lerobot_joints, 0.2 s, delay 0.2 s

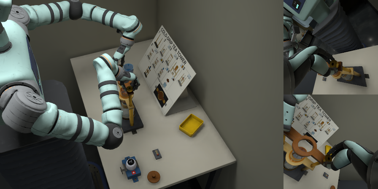R joints 46 18 -55 110 61 -131 121, 418 -4 1056, 0 1 -100, 100 -7 0, 20, tips 13 23 104, 19 56 105, 3 55 105. L joints 61 43 -61 80 147 -112 -61, 418 146 1056, -1 0 -100, 80 60 -1, 20, tips 11 -22 104, 18 -56 106, 3 -55 105. Torso joints 413. Base. Camera 172 -863 2012, 22 63 -75, 94 -35 -1
{"right_j1.pos": 46.2, "right_j2.pos": 17.9, "right_j3.pos": -54.9, "right_j4.pos": 110.2, "right_j5.pos": 61.3, "right_j6.pos": -131.0, "right_j7.pos": 121.3, "right_grip.pos": 25, "right_thumb_x.pos": 12.7, "right_thumb_y.pos": 22.6, "right_thumb_z.pos": 104.3, "right_index_x.pos": 18.8, "right_index_y.pos": 55.8, "right_index_z.pos": 105.3, "right_middle_x.pos": 3.1, "right_middle_y.pos": 54.9, "right_middle_z.pos": 104.9, "left_j1.pos": 61.2, "left_j2.pos": 43.4, "left_j3.pos": -61.0, "left_j4.pos": 80.2, "left_j5.pos": 147.2, "left_j6.pos": -112.3, "left_j7.pos": -61.3, "left_grip.pos": 25, "left_thumb_x.pos": 10.8, "left_thumb_y.pos": -22.3, "left_thumb_z.pos": 103.9, "left_index_x.pos": 18.5, "left_index_y.pos": -55.6, "left_index_z.pos": 105.5, "left_middle_x.pos": 3.2, "left_middle_y.pos": -54.5, "left_middle_z.pos": 105.0, "t1.pos": 413.0, "forward.pos": 0.0, "left.pos": 0.0, "turn_left.pos": 0.0}

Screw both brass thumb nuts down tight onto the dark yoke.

{"right_j1.pos": 46.3, "right_j2.pos": 17.6, "right_j3.pos": -54.9, "right_j4.pos": 110.0, "right_j5.pos": 61.4, "right_j6.pos": -131.6, "right_j7.pos": 121.5, "right_grip.pos": 7, "right_thumb_x.pos": 15.0, "right_thumb_y.pos": 41.1, "right_thumb_z.pos": 99.1, "right_index_x.pos": 16.7, "right_index_y.pos": 44.0, "right_index_z.pos": 102.2, "right_middle_x.pos": 3.4, "right_middle_y.pos": 49.9, "right_middle_z.pos": 103.1, "left_j1.pos": 61.3, "left_j2.pos": 43.4, "left_j3.pos": -61.1, "left_j4.pos": 80.1, "left_j5.pos": 147.5, "left_j6.pos": -112.8, "left_j7.pos": -61.5, "left_grip.pos": 7, "left_thumb_x.pos": 16.6, "left_thumb_y.pos": -38.6, "left_thumb_z.pos": 98.8, "left_index_x.pos": 17.6, "left_index_y.pos": -42.0, "left_index_z.pos": 100.7, "left_middle_x.pos": 3.9, "left_middle_y.pos": -47.5, "left_middle_z.pos": 102.2, "t1.pos": 413.1, "forward.pos": 0.0, "left.pos": 0.0, "turn_left.pos": 0.0}
